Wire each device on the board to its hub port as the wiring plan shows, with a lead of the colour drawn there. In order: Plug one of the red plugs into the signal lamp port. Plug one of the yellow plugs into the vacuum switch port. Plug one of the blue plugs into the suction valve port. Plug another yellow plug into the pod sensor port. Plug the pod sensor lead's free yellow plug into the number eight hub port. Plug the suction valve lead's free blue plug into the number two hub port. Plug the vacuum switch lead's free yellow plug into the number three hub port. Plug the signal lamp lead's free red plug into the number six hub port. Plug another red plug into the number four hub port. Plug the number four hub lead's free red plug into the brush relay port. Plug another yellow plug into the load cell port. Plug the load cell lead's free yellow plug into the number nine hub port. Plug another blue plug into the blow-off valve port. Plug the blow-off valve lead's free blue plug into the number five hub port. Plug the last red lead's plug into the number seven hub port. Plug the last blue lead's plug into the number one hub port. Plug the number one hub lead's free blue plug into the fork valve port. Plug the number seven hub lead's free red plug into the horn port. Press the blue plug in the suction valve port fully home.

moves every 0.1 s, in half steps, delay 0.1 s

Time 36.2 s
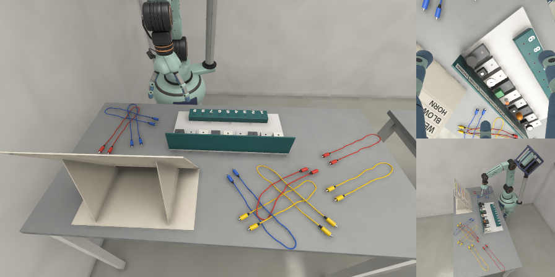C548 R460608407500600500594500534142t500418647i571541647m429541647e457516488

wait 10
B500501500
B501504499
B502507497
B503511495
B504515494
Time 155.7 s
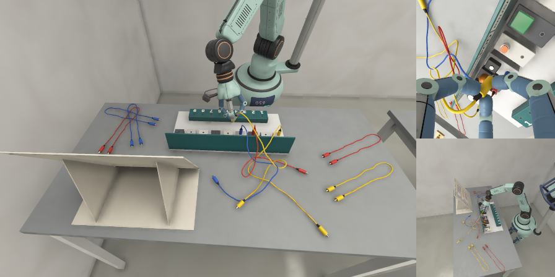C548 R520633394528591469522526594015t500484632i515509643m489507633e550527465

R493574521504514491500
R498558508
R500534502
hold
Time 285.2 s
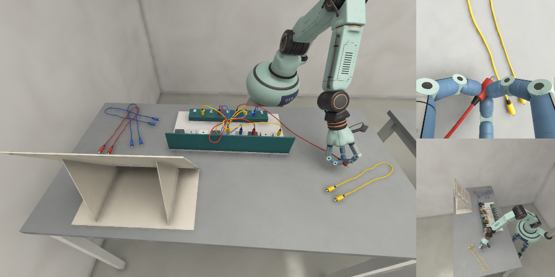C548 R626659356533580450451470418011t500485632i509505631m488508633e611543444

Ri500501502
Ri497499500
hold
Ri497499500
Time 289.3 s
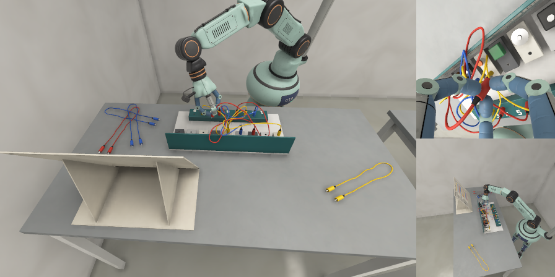C548 R497631397535591477484530594013t500485632i513507641m488508632e546560459

R470572530518536486500
R488566518510522490500
R498558510505510495500
R505544503
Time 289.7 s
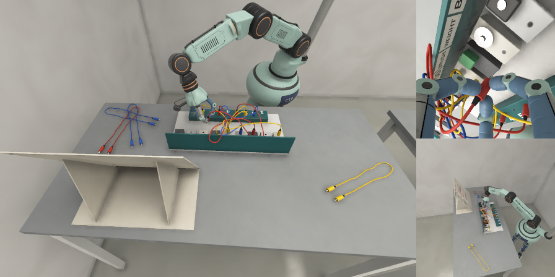C548 R494645402538590478504522598013t500485632i513507641m488508632e541567459

R513534497
R527518490
R538508486
R542504485
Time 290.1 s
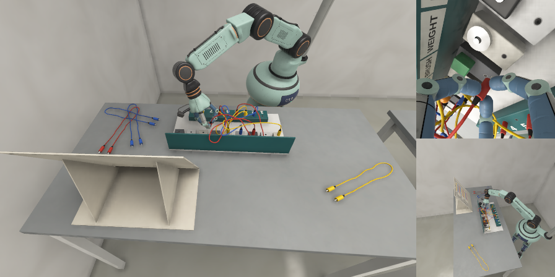C548 R498650401538590479504521598013t500485632i513507641m488508632e542567458

R536500486
R520500492500502500500
hold
hold
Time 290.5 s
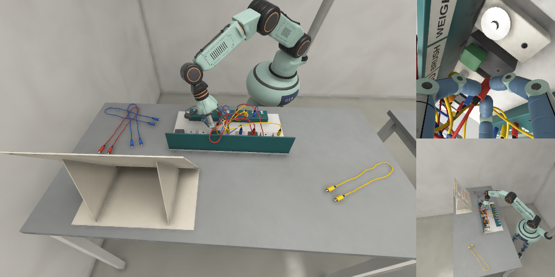C548 R504650398538590478505522598013t500485632i513507641m488508632e547562457

hold
R502510500507502496500
R503520503512502493500
R501522502510502494500
R500516500
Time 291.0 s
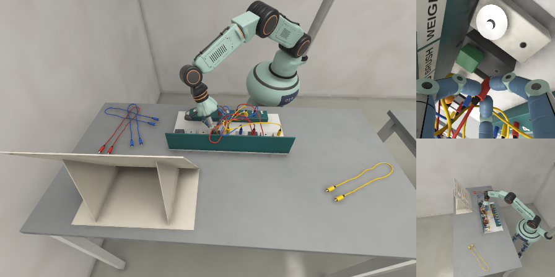C548 R504652399540590482506517598013t500485632i513507641m488508632e546565456

R500510500
R500508502500500502500
R495506505503500505500
R490502506506500510500
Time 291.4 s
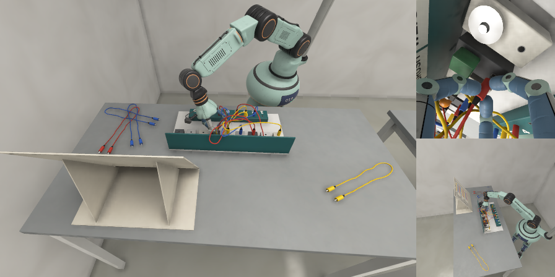C548 R504655399541590483507515599013t500485632i513507641m488508632e545567455

R491502504507500514500
R493500504509500516500i503503502
R496500501510500519500
R498500500512500519500
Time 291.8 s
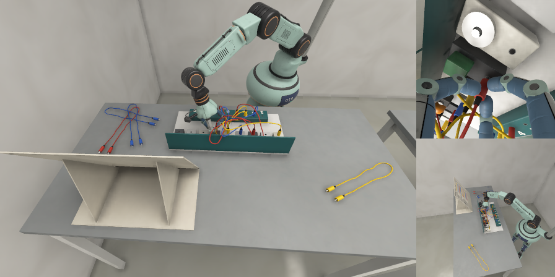C548 R502655400533594488506511599012t500485632i512505640m488508632e547564454

R500500500507500512500
hold
hold
R500502500502500500500
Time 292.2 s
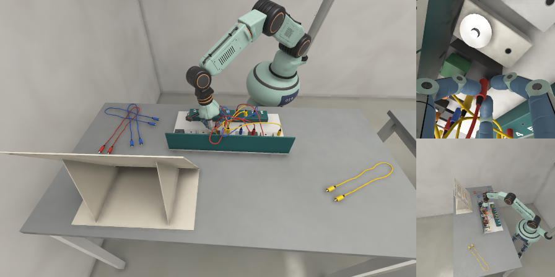C548 R502655400524597493505506600015t500485632i515508642m488508632e550561453

R502504499503500503500
R502508499
R500510500
R500510500
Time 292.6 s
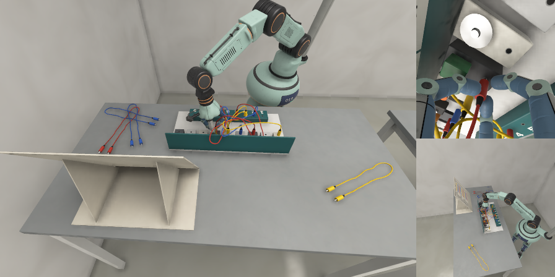C548 R502656400523597494505505600015t500485632i515508642m488508632e551561453

R500510500
hold
hold
hold
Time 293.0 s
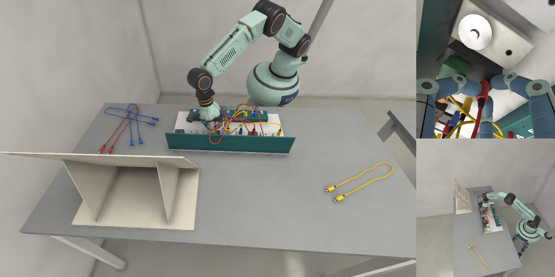C548 R502657400523597494505505600014t500485631i515508642m489508631e551562453

R500502500t500502499m502497499
R500498500500500502500t500500501m501500500
R500490498499500506500t500498500i502501500m498501500
R502482499500500510500t500496500i504502500m496502500
R502474499499500512500t500493500i507504496m494502499
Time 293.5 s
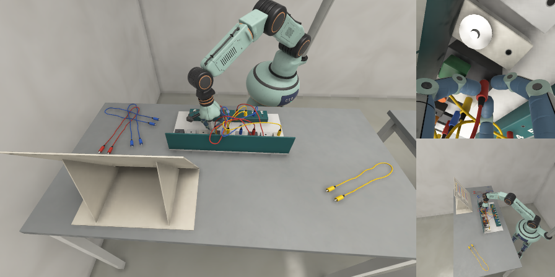C548 R502656400521598493505506600016t500484632i515508642m488509632e552560453

R500472498499500512500i505503494m495501501
R500484498t500500501i501501493m498500501
Ri498499495
R500500500i497499497m500499501
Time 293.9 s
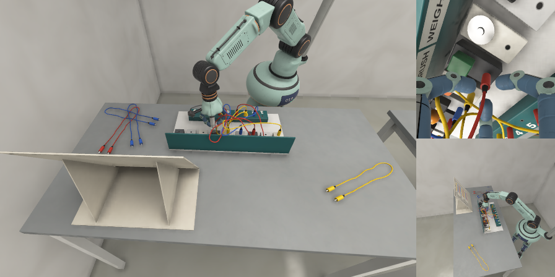C548 R502651400514599493504506600027t500478632i520511636m483510632e556555454

hold
Rt500504500i494497499m503498501
R500498498501500504500m504498500
R500498498501500506500t500504500i495497500m505498500
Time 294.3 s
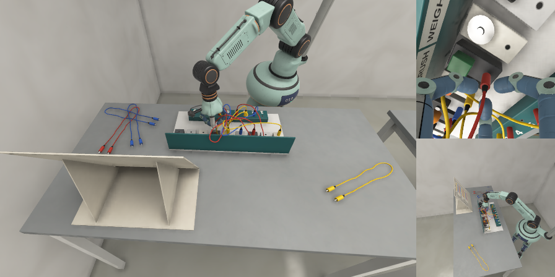C548 R502651400514599493504506600022t500482633i517510633m484509633e556555454

Rt500504500i495497500m505497500
R500500498t500504500i495497500m505497500
R502504499t500504500i495497500m505497500
R502506500t500504500i495497499m505497499
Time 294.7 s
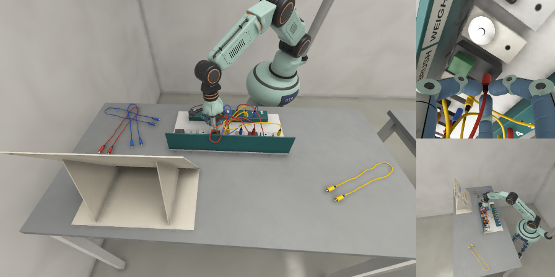C548 R502651399511599493504506600008t500487633i510506633m490506633e557554454

R504510501t500505500i495497500m502498500
R504514499t500500499i498499499m501499499
R504518499t500504497i494497495m506497496
R502520499t500507495i489494491m511494492
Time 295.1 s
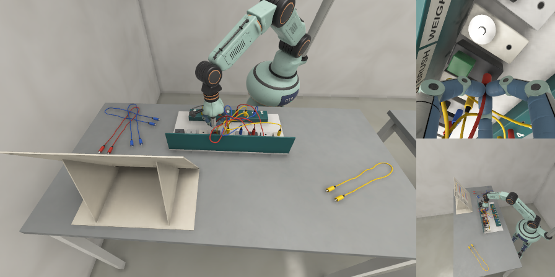C548 R503652399511599493504506600003t500490632i508504634m492504633e557555453

R500518498t500510494i486492489m514492489
hold
R500512500
hold
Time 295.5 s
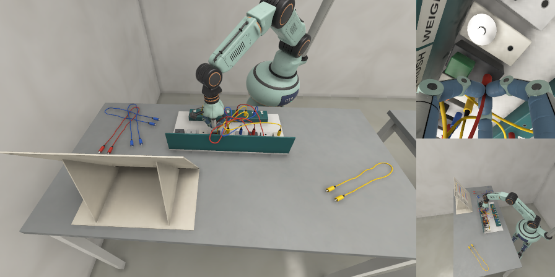C548 R503654399511599493504506600003t500490632i508505633m492504632e557555453

hold
R500502498m514492490
R500496500t500503499i493496496m507496496
R500486500t500486508i510506506m490506506
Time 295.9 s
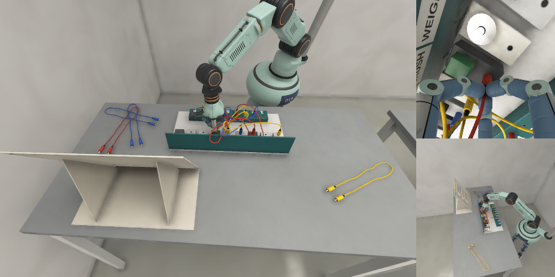C548 R503654400511599494504506600003t500490632i508505633m492504633e557555453

R498476500t500476511i525515510m475515510
R498456501t500473509i528517510m471517510
R497442503i520511505m475514506
R495428503t500491501i509505501m483509502
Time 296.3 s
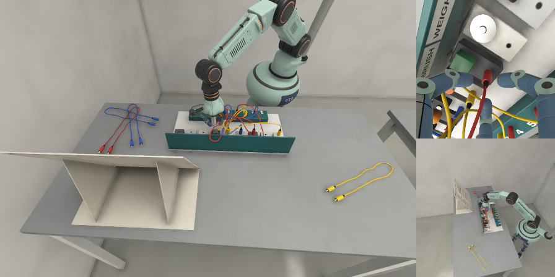C548 R503648400511599493504506600047t500469642i527516643m473516642e558553454

R495428503502500500500m489506500
R498452501t500498499
Rt500498500m497501499
Rm505497500
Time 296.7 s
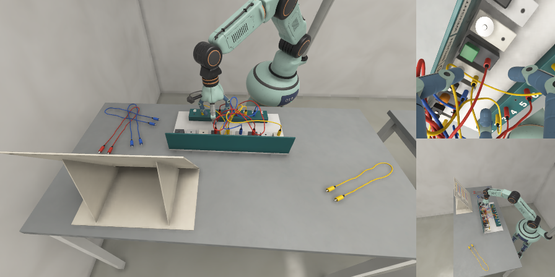C548 R502635400510599494504506600072t500460643i536521644m456526644e560549457

Rm508495500
hold
R500500500
hold
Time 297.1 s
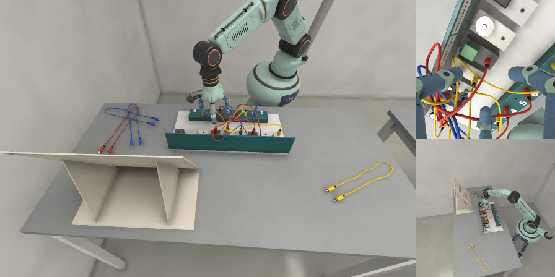C548 R502635400510599494504506600068t500458644i536521644m462522644e560549457

hold
hold
R509480496499494504500t500505496i491495489m510495489
R523460489498486508500t500511491i490494489m511494489
R549456476499478514500t500511490i491494491m509495491
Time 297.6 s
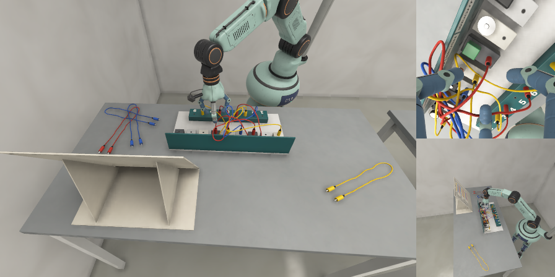C548 R504631399508599494499506600051t500464639i528516636m472516636e563546457

R570462465498470518500t500508493i492495497m508495497
R587470454497466520500t500504497i495497499m505497499
R596478450497466522500t500503499i495498500m505497500
R600488449497468522500t500505500i496498500m503498500
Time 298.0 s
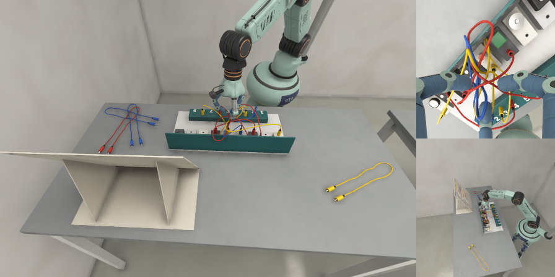C548 R518625392497600493478506597036t500472633i522512633m479512633e574539458

R604494448497468520500t500506500
R604500450498468518500t500501498i492495497m509495497
R604504448497468520500t500502500i499500500m501499500
R602508448497468520500t500503498i495497497m505497497
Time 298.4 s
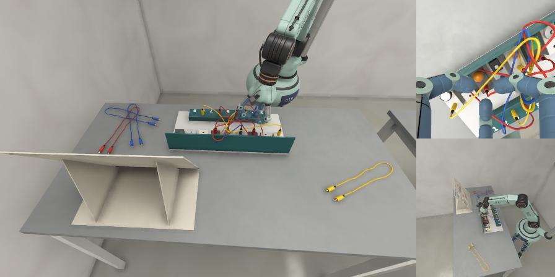C548 R540624381484598488455503589024t500477632i516509632m484509632e590533458

R604510448498470518500t500502501i503502501m497502501
R604514448498470518500m497502501
R602516448498470518500
R600520449496470518500
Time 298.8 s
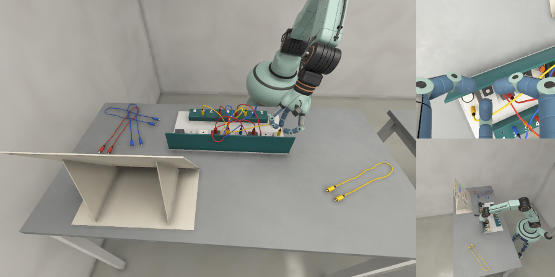C548 R562626369473594482435496576025t500479633i517510632m483510632e601532457

R600522449496470518500
R600526449498470518500
R600530449498470518500
R596534450496470516500
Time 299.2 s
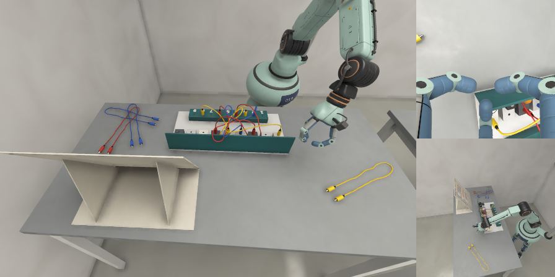C548 R584631358465590473421487560027t500479633i518511632m482511632e610536452

R596540450496470516500
R594548450498470518500
R587554452498472518500
R573560459496474516500
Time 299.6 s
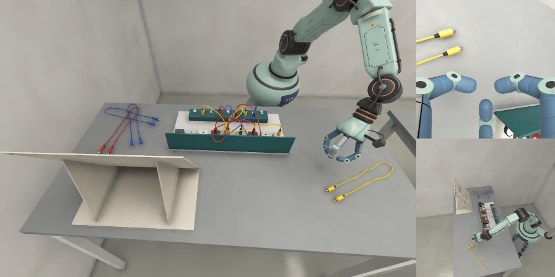C548 R604641347460584464412476542027t500479633i518511632m482511632e620543445

R557564468495478511500
R534562477497488505500
R516552485500496502500
R504532493
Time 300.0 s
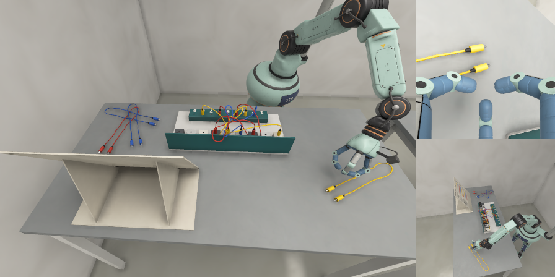C548 R615654340459581458410470531027t500479633i518511632m482511632e626553438

hold
hold
hold
R479520475498496500500
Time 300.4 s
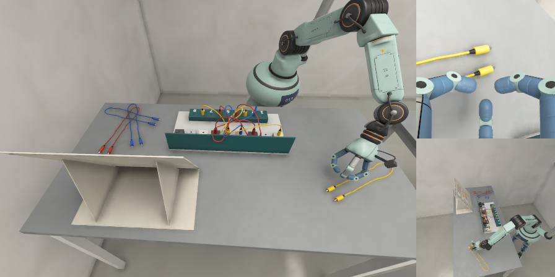C548 R615656340459581457410470531027t500479633i518511632m482511632e627556436

R464540453498494500500
R466548461500496500500
R477542482
R491528496
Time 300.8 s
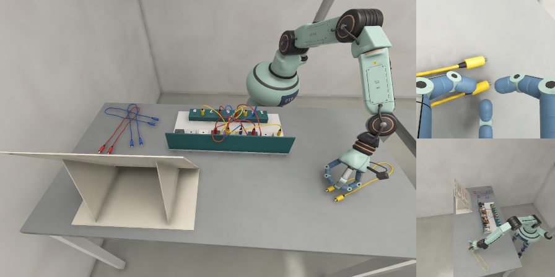C548 R609664333460581456409470529027t500479633i518511632m482511632e624563431

R498518500498502500500
R498510501500522500500
R500504502500544500500
R503502503500554500500
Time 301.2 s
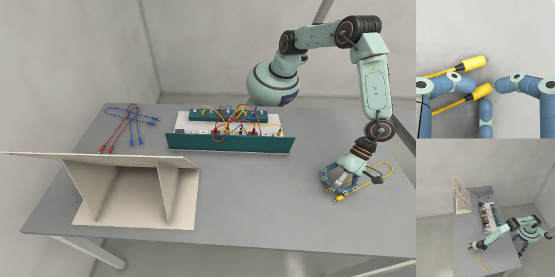C548 R607667333456581461413471538027t500479633i518511632m482511632e624567429

R501504504500552502500
R501508504500534502500
R501510502
R500506500
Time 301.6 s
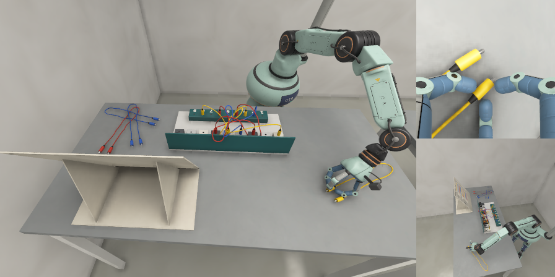C548 R608668334445580476428470563026t500479633i518511632m482511632e627578424

hold
hold
R496508499
R496512501
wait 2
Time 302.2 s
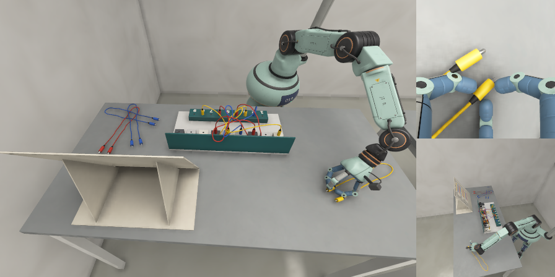C548 R608669334446580475428471563026t500479632i518511632m482511632e627578424

Rt500505500i496498500m503497500
hold
Rt500505500i496497500m503497500
R496510499t500504500i496497500m503497500
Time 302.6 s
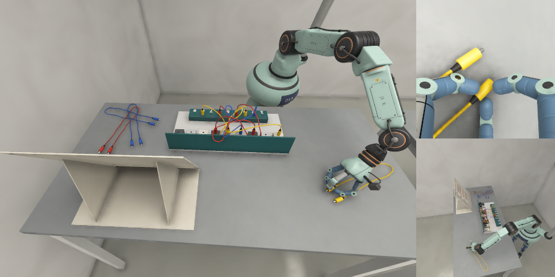C548 R608669334446580475428471563018t500484632i515509632m486509632e627578424

Rt500503501i496497500m503497501
Rt500501501i496498500m501498501
Rt500499500i499500500m499499500
Rt500502498i496498497m503497497
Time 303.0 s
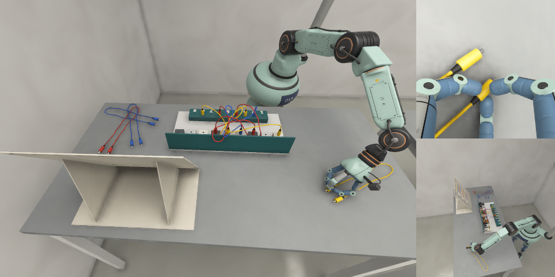C548 R608669334446580476428471563013t500486633i513507633m487509633e627578424

Rm504497497
R498504500
R498498500t500503498m504496497
R498486500t500504498i497498499m505495497
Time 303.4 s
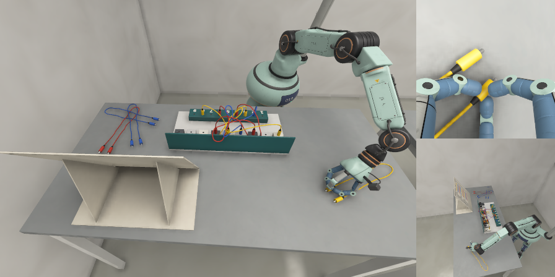C548 R607669334445580476428470563012t500486632i511506631m488509632e627579424

R498472500m506495496
R500460500
R500452500t500505497
R500462500m505494496
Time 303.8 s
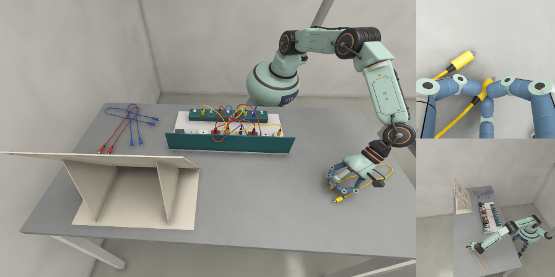C548 R607662334445580476428470563010t500486632i509505630m488509632e627575426

Ri499500501
hold
hold
R500500500m505493495
